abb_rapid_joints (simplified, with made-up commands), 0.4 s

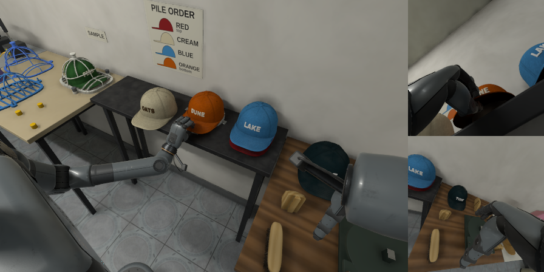R joints 51 132 -41 115 -70 58 -152, 455 -376 284, 0 1 -100, 97 -25 0, 96, tips 17 -13 122, 29 106 123, 6 107 125, -18 107 121. L joints 12 27 -36 96 79 52 -62, 664 174 54, 99 11 -11, -11 -1 -99, 0, tips 12 -23 124, 23 -36 106, 6 -37 106, -12 -36 102. Torso joints 576. Base. Camera 156 -299 656, 55 45 -70, 64 -77 1
T_ROB_R: MoveAbsJ [51.2,132.1,-41.2,115.3,-69.6,58.4,-152.1], v10, fine, tool0;
T_ROB_R: g_MoveTo 96.0;
T_ROB_R: Set_thumb [16.9,-12.7,121.9];
T_ROB_R: Set_index [29.1,106.0,123.5];
T_ROB_R: Set_middle [5.6,107.0,124.6];
T_ROB_R: Set_ring [-18.0,106.8,121.1];
T_ROB_L: MoveAbsJ [12.3,27.5,-35.9,96.5,78.7,52.5,-62.1], v10, fine, tool0;
T_ROB_L: g_MoveTo 0.0;
T_ROB_L: Set_thumb [11.6,-23.0,124.5];
T_ROB_L: Set_index [22.9,-35.8,106.2];
T_ROB_L: Set_middle [5.6,-37.4,105.9];
T_ROB_L: Set_ring [-11.9,-35.6,101.8];
Set_torso [576.2];
Set_base [0.0,0.0,0.0];

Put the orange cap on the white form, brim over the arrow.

T_ROB_L: MoveAbsJ [12.3,27.5,-35.9,96.6,78.7,52.4,-62.2], v10, fine, tool0;
T_ROB_L: g_MoveTo 18.8;
T_ROB_L: Set_thumb [21.3,-8.0,123.2];
T_ROB_L: Set_index [22.9,-40.8,111.3];
T_ROB_L: Set_middle [5.6,-45.9,114.2];
T_ROB_L: Set_ring [-12.6,-44.3,109.8];
Set_base [0.1,0.0,0.0];
